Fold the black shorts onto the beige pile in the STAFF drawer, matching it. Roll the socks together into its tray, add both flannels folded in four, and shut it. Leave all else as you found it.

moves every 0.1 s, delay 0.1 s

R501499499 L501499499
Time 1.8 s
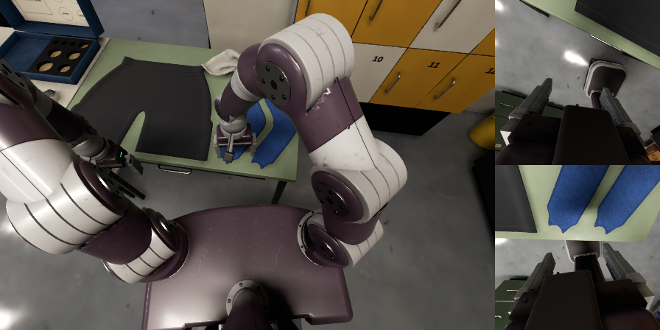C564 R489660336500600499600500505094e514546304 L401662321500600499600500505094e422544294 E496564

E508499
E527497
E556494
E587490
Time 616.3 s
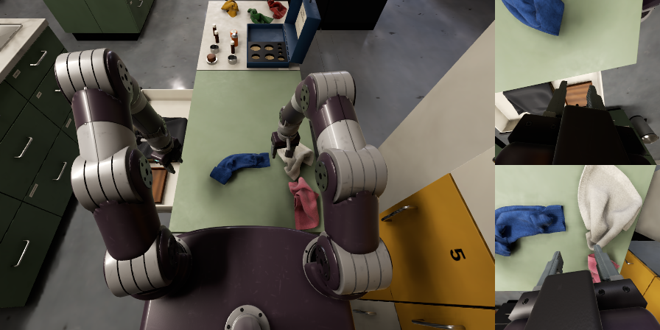C560 R533694372500600501599500517061e537578333 L430684353500600500458500409040e436562326 E500560

hold
hold
B501500500
B508500500
B519500500
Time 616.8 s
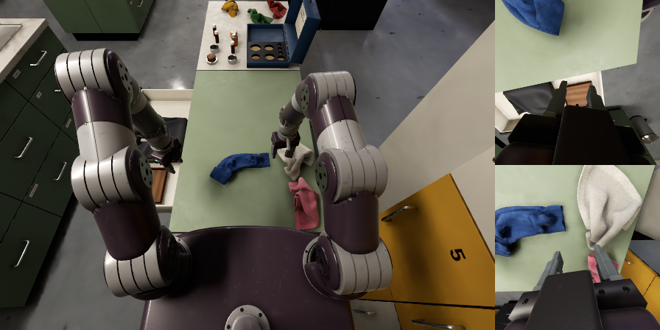C560 R533693373500600501599500517061e537578334 L430684354500600500458500409040e436562326 E500560

B526500500
B523500500
B512500500
hold
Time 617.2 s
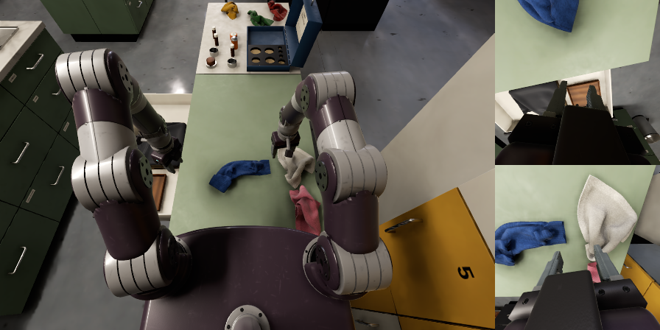C560 R533694372500600500599500517061e537578330 L430685353500600499458500409040e436562323 E500560

hold
hold
hold
hold
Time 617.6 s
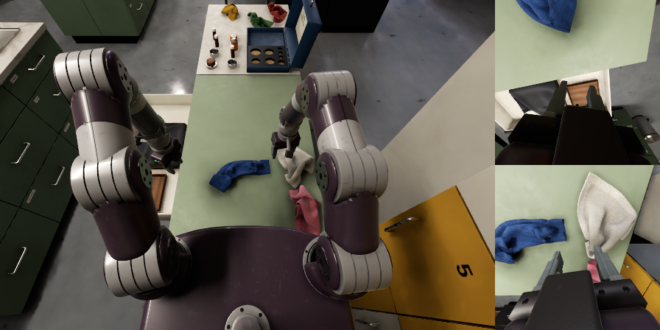C560 R533693373500600501599500517061e537578335 L430683354500600501458501409040e436561327 E500560

hold
hold
hold
hold
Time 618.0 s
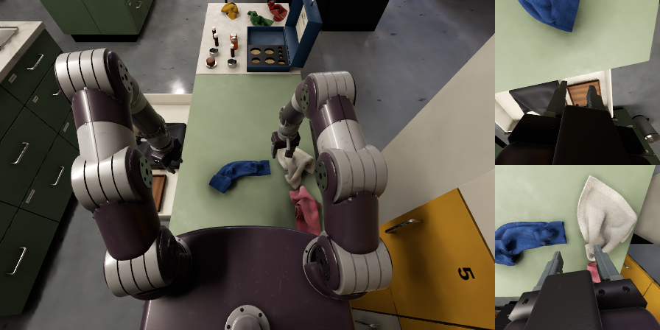C560 R533694372500600500599500517061e537578333 L430684353500600500458500409040e436562325 E500560

R508496494 L512501502500493500500
R515494491 L523504505500486500500
R519493489 L527505505500483500500
R519493487 L527505505500483500500
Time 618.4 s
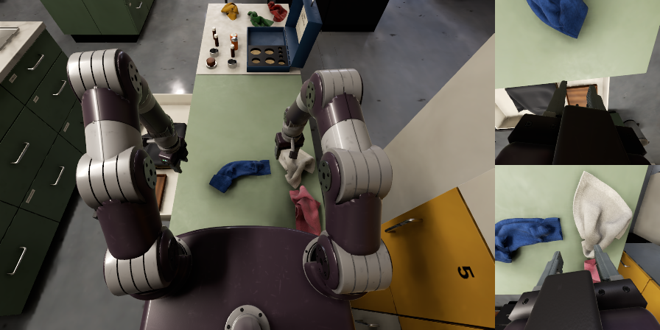C560 R537692370500600501599500517061e540576332 L437685355500600500471500404040e440562327 E500560

R518492487 L527504505500483499500
R517492488 L526504505501483499500
R517492488 L526505504501484500500
R517493488 L526505505500484500500
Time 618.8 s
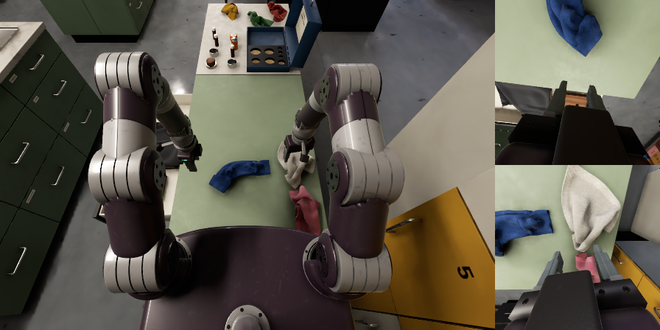C560 R545689365500600501599500517061e544571330 L448688357500600500496500400040e448565329 E500560

R517493488 L526504505500483499500
R518492488 L526504505500483499503
R518492487 L526505505500483499500
R517492488 L525505505500483499500
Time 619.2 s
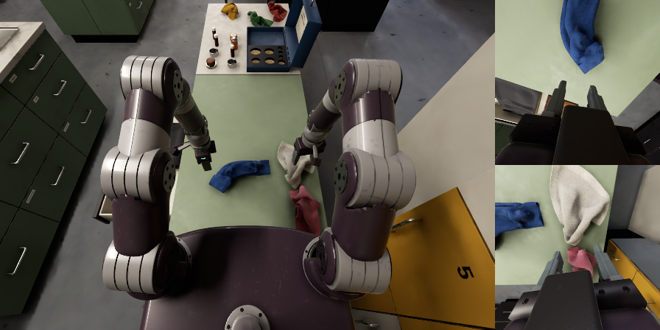C560 R553686360500600501599500517061e549567327 L460690360500600500522500403043e456568331 E500560

R517493488 L525504505501483500500
R517493488 L526504505501484500500
R517492488 L526505504500484499500
R516492488 L526505505500483499500
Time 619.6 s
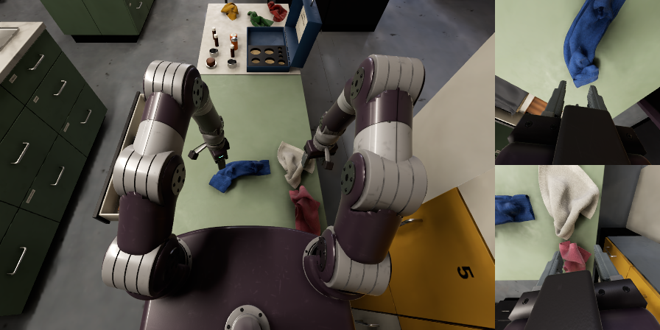C560 R560683355500600501599500517061e554563323 L471693362499600500546500411043e464571332 E500560

R512494490 L526507505501483500500
R508496491 L527509505501483501500
R506496493 L528510506501482501500
R506496493 L528509506501482501500
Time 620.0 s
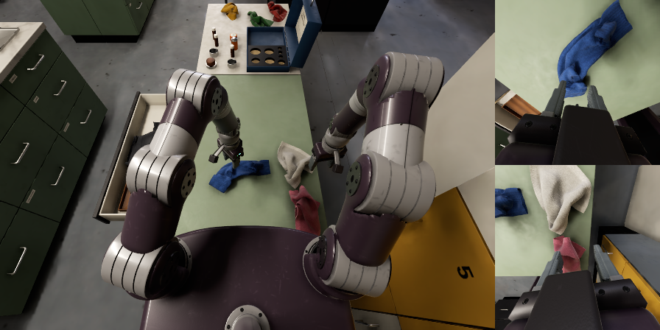C560 R565681351500600501599500517061e558561320 L483697365498600501568502427043e472576332 E500560

R506496492499501500500 L528509506502483501500
R505496492 L528510505502483501500
R505496493 L528510505501482501500
R506496493 L527509505501482501500
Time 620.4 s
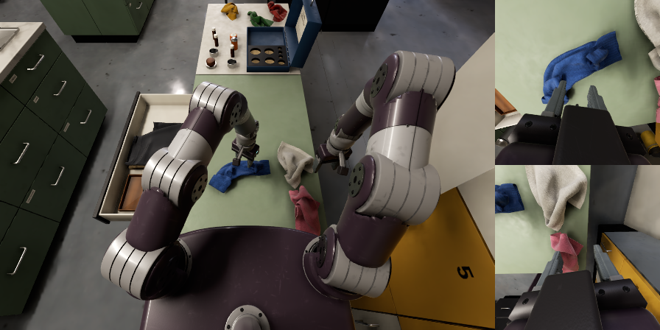C560 R568679348500600500599500516061e560559318 L496701368494600502585506448043e481584332 E500560

R506496493 L527509505501483501500
R505496493 L528510505501483501500
R505495493 L528510505502482501500
R505495492 L527509506502482501500
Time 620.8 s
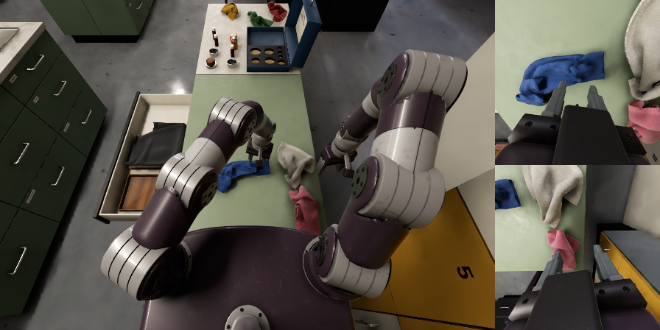C560 R571678345500600500599500516061e561558316 L509706370491600501596509473043e489594331 E500560

R505496492 L527509506501483501500
R505496493 L526509505501484501500
R503497496 L515506502501490500500
L504501500
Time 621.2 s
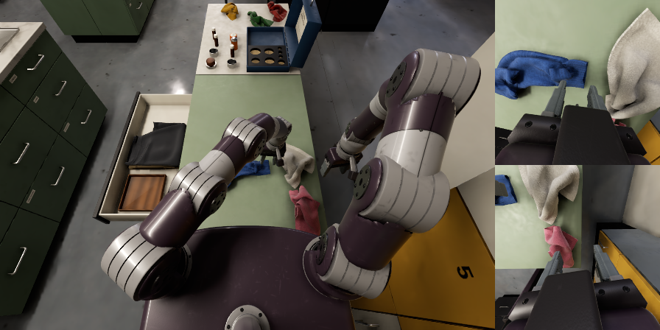C560 R573676342500600500599500516061e563556314 L520711373488599500599512498043e495608329 E500560

hold
hold
hold
hold
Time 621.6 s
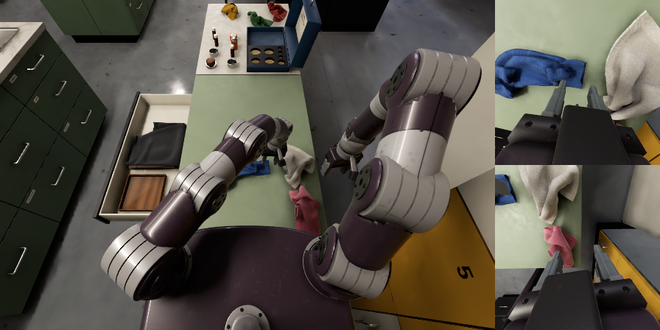C560 R573676342500600500599500516061e563556314 L520711373489599500599511499043e496609329 E500560

R499499499
R498499499 L498499499
hold
R498499499
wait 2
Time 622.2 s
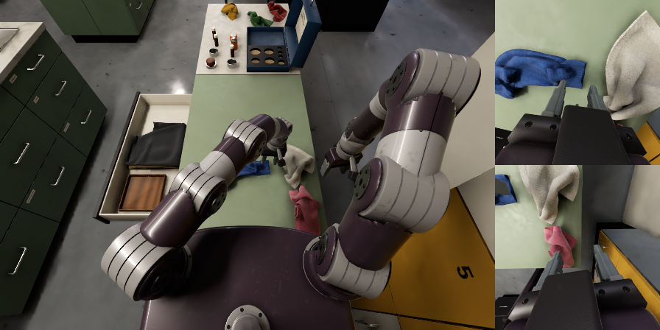C560 R573676342500600500599500516061e563556314 L520711373489599500599511499043e496609329 E500560

L499516500500500500497
L499532501500500499500
L499528500
L499516500
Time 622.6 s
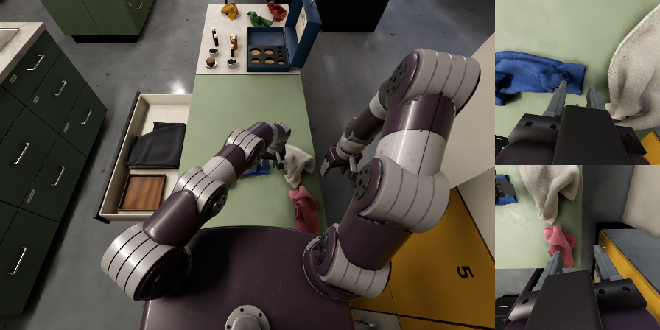C560 R573676342500600500599500516061e563556314 L520719373489599499599511499040e495617329 E500560

L500511500501500499500
L499509499501500499492
L497505499
L495502499500500500492
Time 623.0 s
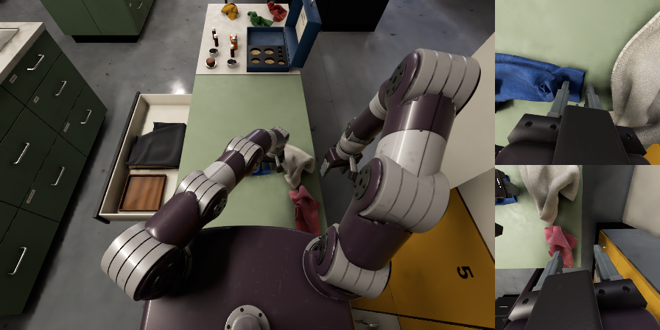C560 R573676342500600500599500516061e563556314 L520724373490599500599510499032e494624328 E500560

L494501499
L495500499500500500490
L495500499
L494501498500500500495
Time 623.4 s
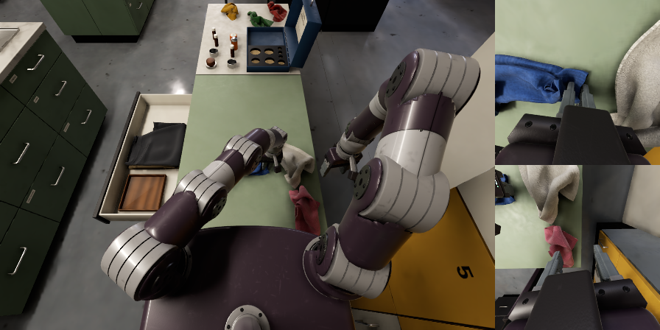C560 R573676342500600500599500516061e563556314 L518725374490599500599510499014e494624328 E500560

L494501498500500501500
L494501498
hold
hold
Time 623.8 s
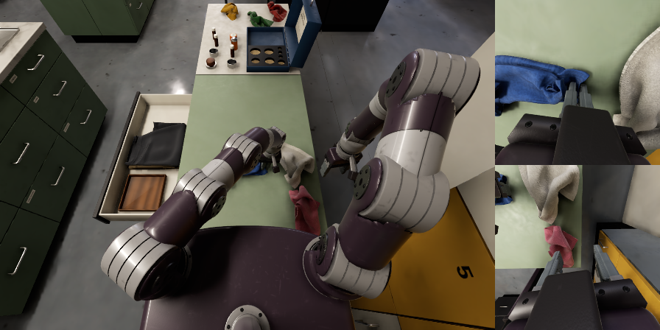C560 R573676343500600500599500516061e563556314 L516725374489599500599511499008e493622329 E500560

hold
L498501498500500500495
hold
hold
hold
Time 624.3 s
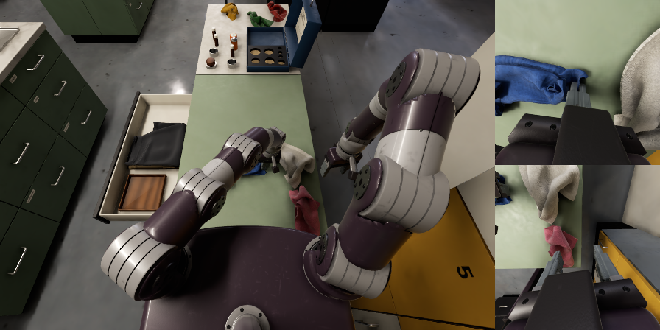C560 R573676343500600500599500516061e563556314 L516724374488599501599512499003e493622329 E500560

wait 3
L498496499500500494500
L496490498500500489500
L494486498499500486500
L493483499499500484500
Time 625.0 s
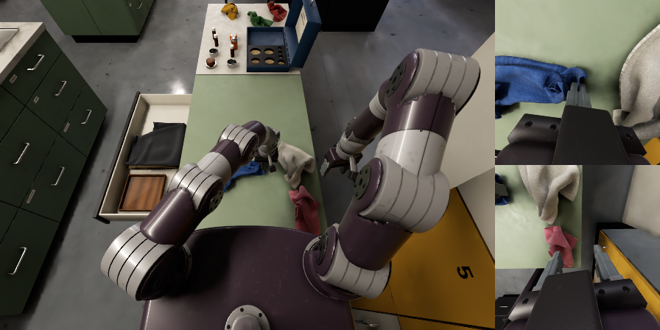C560 R573676342500600500599500516061e563556314 L515722373499600500600501499003e491616331 E500560

L491484499500500484500
L490487500500500485500
L494492500500500491500
hold
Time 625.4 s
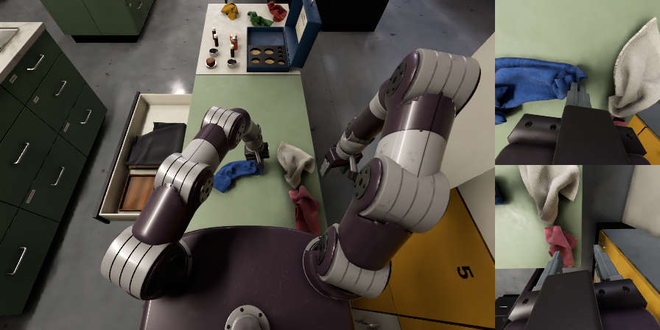C560 R573676342500600500599500516061e563556314 L512716373521598500598479500003e483604335 E500560

hold
hold
L499499499
hold
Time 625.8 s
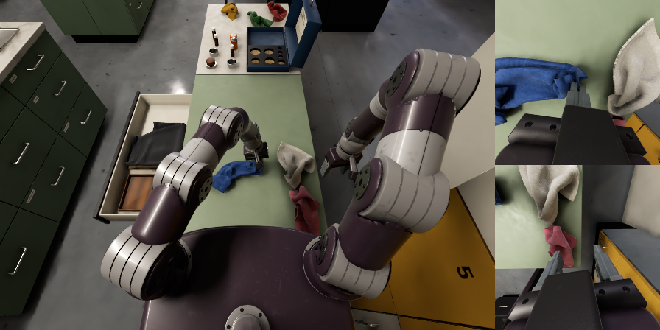C560 R573676342500600500599500516061e563556314 L512716373522598500598478499003e482603335 E500560

hold
L492496499500501491500
L485493499500501484500
L482495500500500482500
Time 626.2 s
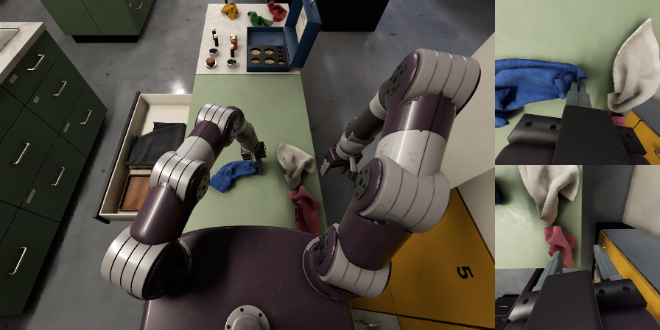C560 R573676342500600500599500516061e563556314 L510715373530595499595470499003e479603336 E500560

Re500501500 L482499500501500481500e468507510
L483502500501500482500
L485505500501500484500
L488506500501500485500
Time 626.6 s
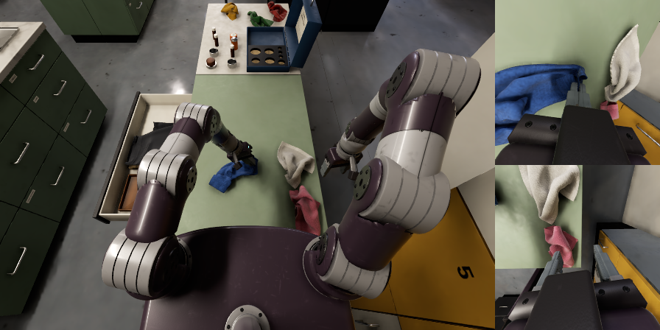C560 R573676342500600500599500516061e563556314 L503715373554584499584446499003e466605340 E500560

L490506500501500486500
L494504499
L498501498500500497500
hold
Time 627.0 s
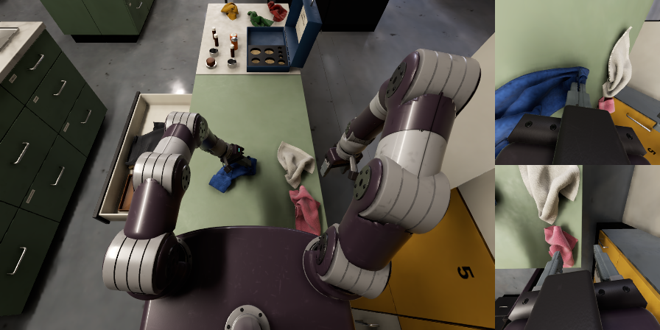C560 R573676342500600500599500516061e563556314 L500718373567574500574433499003e458613341 E500560

hold
hold
hold
hold
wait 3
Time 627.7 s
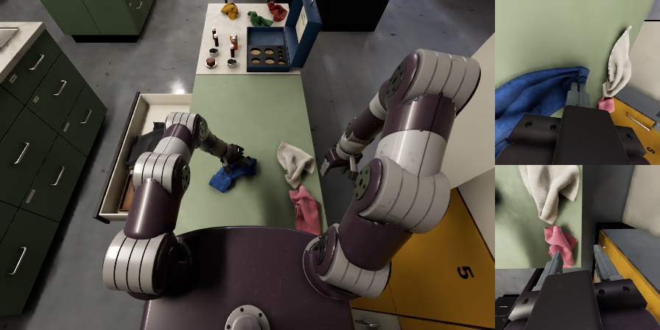C560 R573676342500600500599500516061e563556314 L500718373567574500574433499003e457613341 E500560

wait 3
L497502499
L495504499500500500515
L498501499
L501496499500500501514
L498496499500500504500
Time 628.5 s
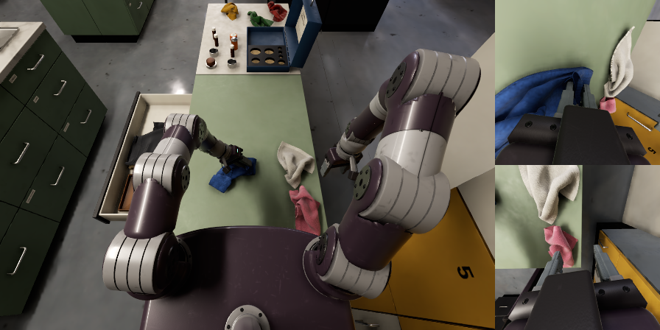C560 R573676342500600500599500516061e563556314 L499719373567574499574433499018e457614341 E500560

L493497499500500508500
L488497499500500512500
L485494499500500515508
L486485497500500517500
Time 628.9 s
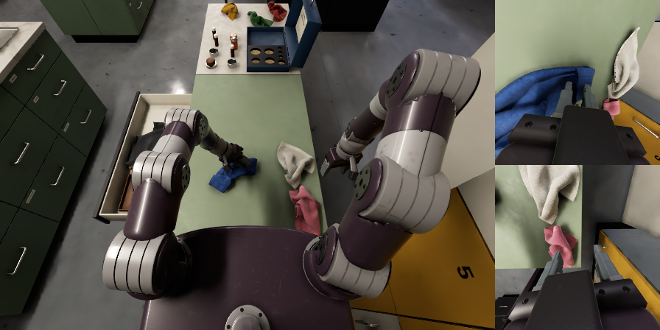C560 R573676342500600500599500516061e563556314 L496718373558581499581442499022e458609341 E500560

L486477495500499517503
L479478492498495516500
L470484490497491515504
L466487489497489514500
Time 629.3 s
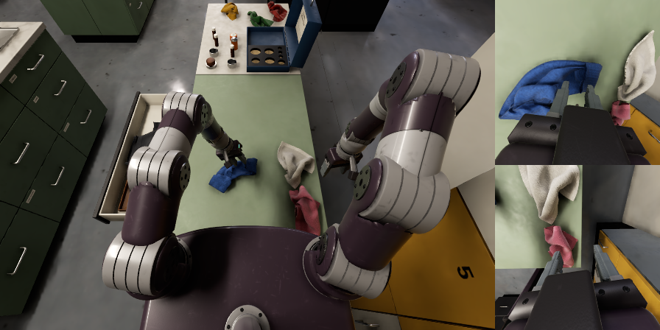C560 R573676342500600500599500516061e563556314 L489710372536593501593464502033e462594339 E500560

L465487487497489514503
L465487487497489514500
L466486487496488514500
L467486485497486511500
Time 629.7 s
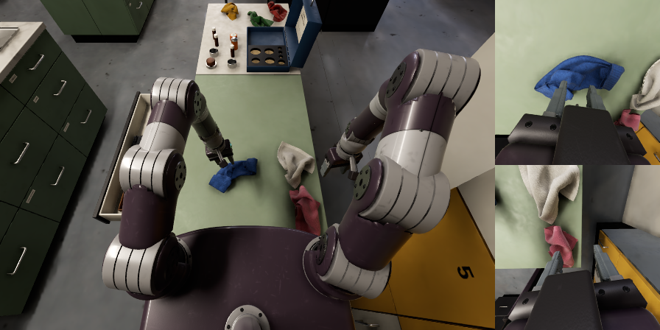C560 R573676342500600500599500516061e563556314 L474704367516599502597484519040e460583337 E500560

L468486482498484508500
L469486481499483506500
L471487483499484506500
L482492489499490504500
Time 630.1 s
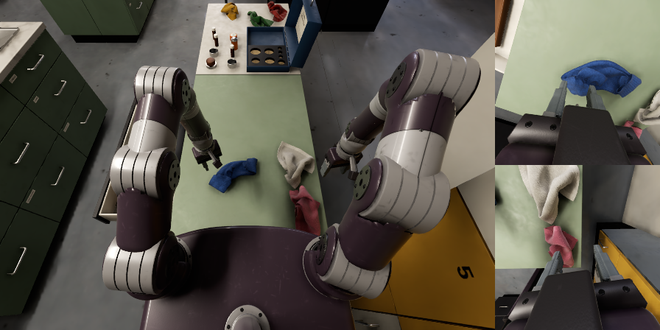C560 R573676342500600500599500516061e563556314 L460698361504600501591496541040e456575335 E500560

L493497495
hold
hold
L516511506500495500500
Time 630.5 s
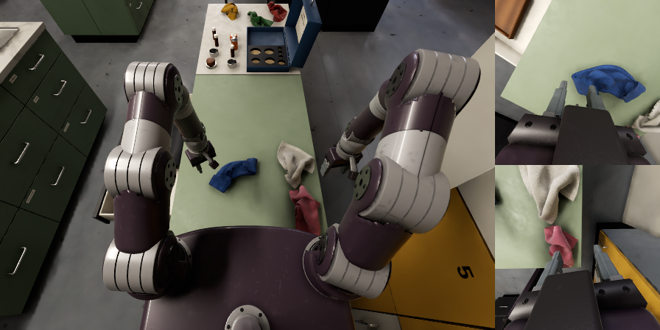C560 R573676342500600500599500516061e563556314 L456696359500600501587500549040e454572334 E500560

L533523513500490500497
L539527515500489500500
L539528514500490499500
L532532513501493499500
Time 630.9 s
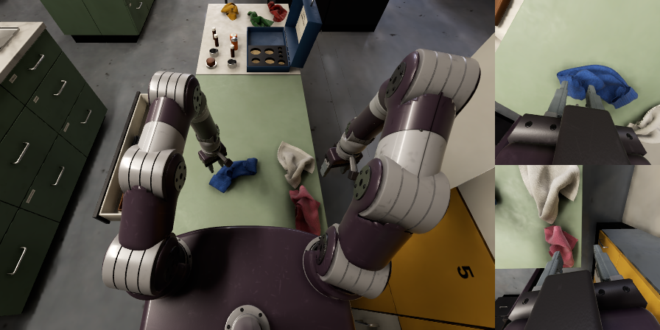C560 R573676342500600500599500516061e563556314 L467705363499600500581501559037e463582337 E500560

L524534511
L513525506
L504514501
L500509499
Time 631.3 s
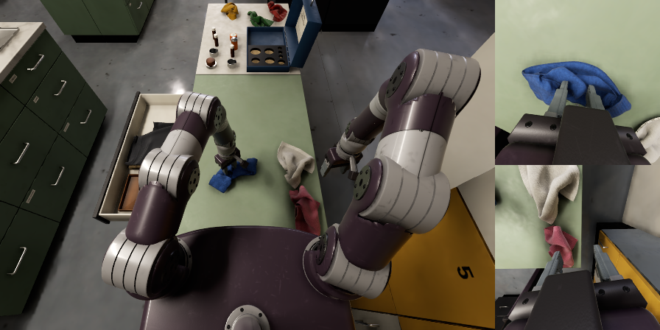C560 R573676342500600500599500516061e563556314 L478718367499600500577501564037e470596339 E500560

L499509499
L499509500
L499508500500500500490
L501504500
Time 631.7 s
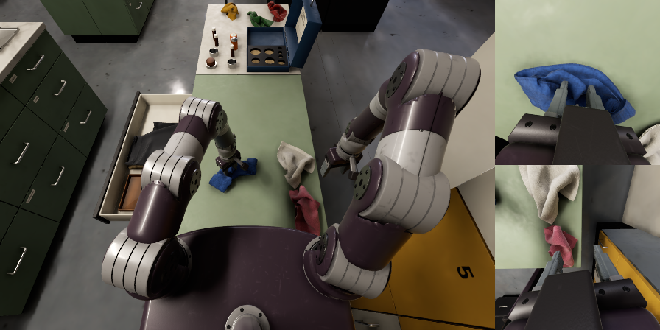C560 R573676342500600500599500516061e563556314 L478722368500600500577500564037e470601340 E500560

L503502501500500500490
L504502503500500499490
L504502503500500499490
L504502503500500500491
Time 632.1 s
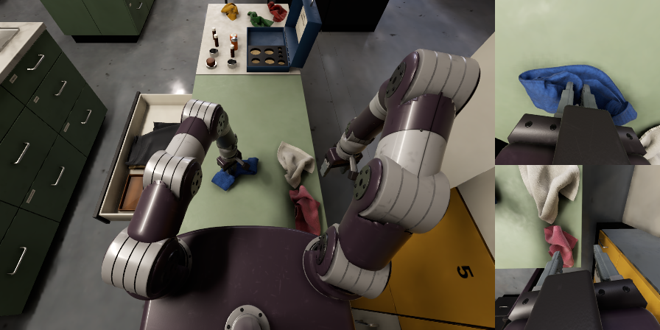C560 R573676343500600500599500516061e563556314 L479723369500600500577500564018e471602340 E500560

L504502503501500500491
L503502502501500499495
L502502501
L501502500500500500500
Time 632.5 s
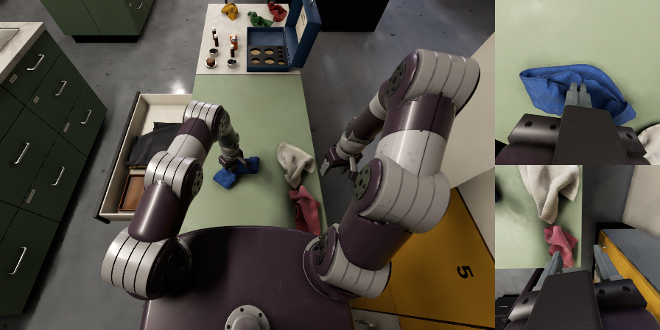C560 R573676343500600500599500516061e563556314 L481723370500600500577500564005e472603340 E500560

hold
hold
L500502499500500500490
L499500498
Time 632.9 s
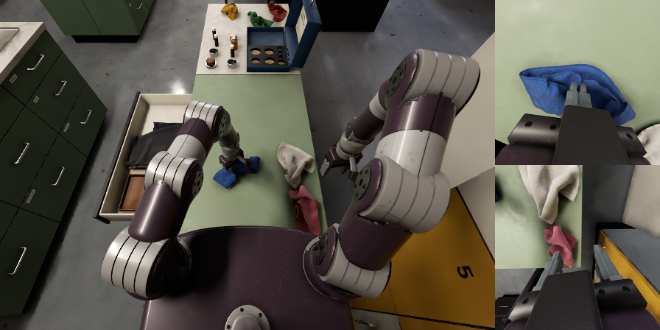C560 R573676343500600500599500516061e563556314 L481723371500600500577500564005e472603340 E500560

L494488492
L488475485
L486472482500502500500
L487476483500504500500
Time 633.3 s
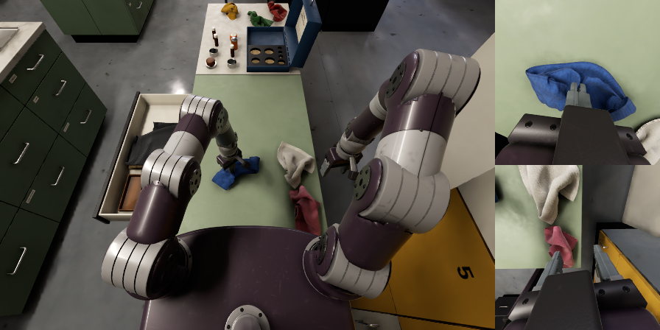C560 R573676342500600500599500516061e563556314 L479718367500600501577500564004e471596338 E500560

L489479484499505500500
L490479485499505500500
L491475484499508500500
L493473483500511500500
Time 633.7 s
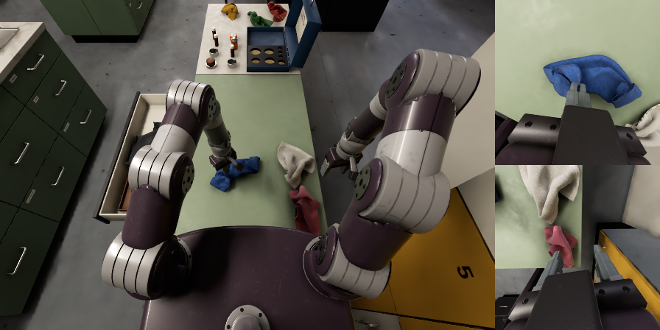C560 R573676342500600500599500516061e563556314 L474708361500600501581499558004e468584336 E500560

L496482488500508501500
L498493495
hold
hold
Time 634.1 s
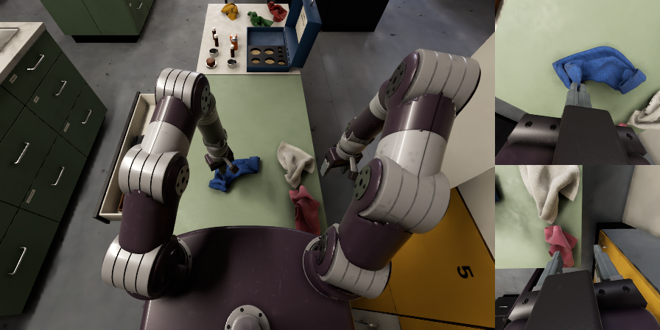C560 R573676343500600500599500516061e563556314 L472700356500600501587500549004e467576334 E500560

hold
hold
hold
hold
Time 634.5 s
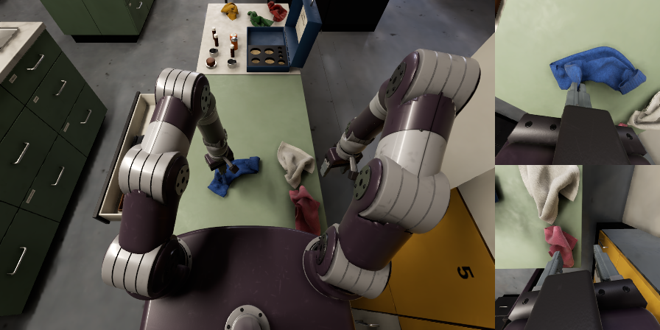C560 R573676342500600500599500516061e563556314 L472700356500600501587500549004e467576333 E500560

L509489499500507500500
L519479499500514500500
L523476498499516500500
L523477499499516500500
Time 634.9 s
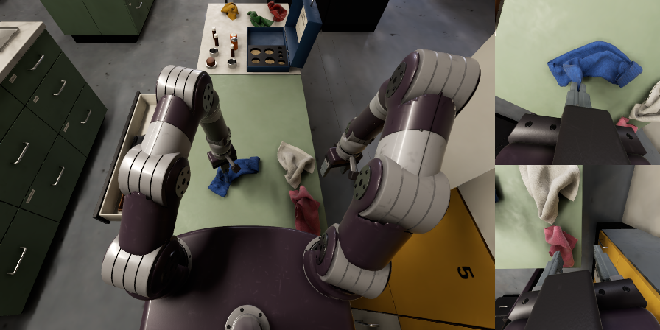C560 R573676342500600500599500516061e563556314 L476696356500600501592500540004e469573331 E500560

L522483500500515500500
L522489502500514499500
L522492503500513499500
L521493502500513500500
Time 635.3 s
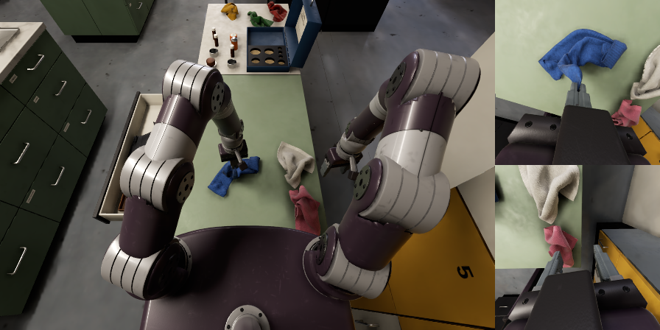C560 R573676343500600500599500516061e563556314 L486689357500600500598500518004e474568327 E500560

L522493501500514500500
L522494501500514500500
L522500503500513500500
L521506503500512499500
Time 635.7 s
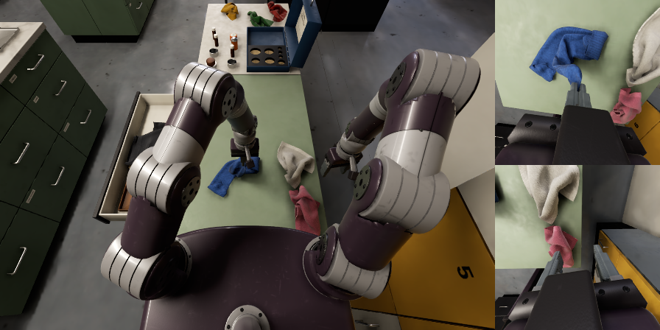C560 R573676342500600500599500516061e563556314 L496686358499600500600501497004e480568325 E500560

L521510503500512499500
L521510503500512499500
L522509503501512500500
L522509503501512500500
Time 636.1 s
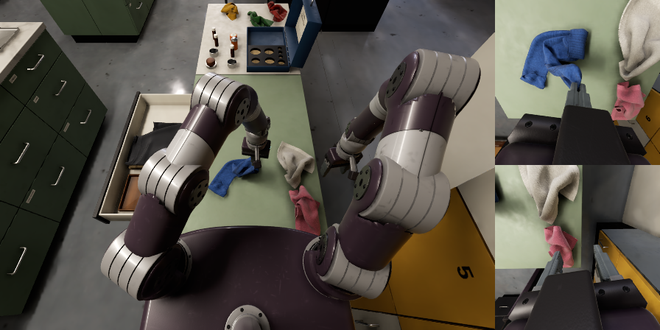C560 R573676342500600500599500516061e563556314 L506690360500600499598500479004e486574325 E500560

L518512502501510499500
L515516501500508499500
L514517501500508499500
L514517501501508500500
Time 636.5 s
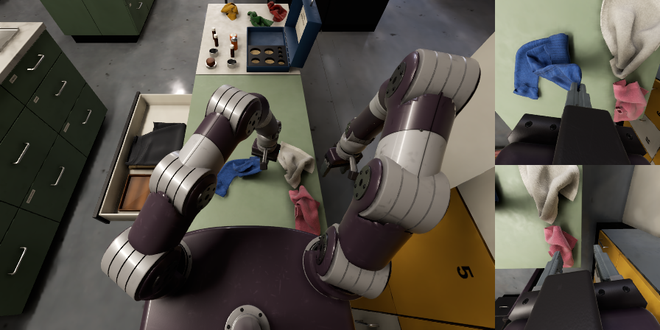C560 R573676342500600500599500516061e563556314 L515696361500600500593500464004e491582326 E500560

L514517501501507500500
L513515501500507499500
L507509500
L502502499
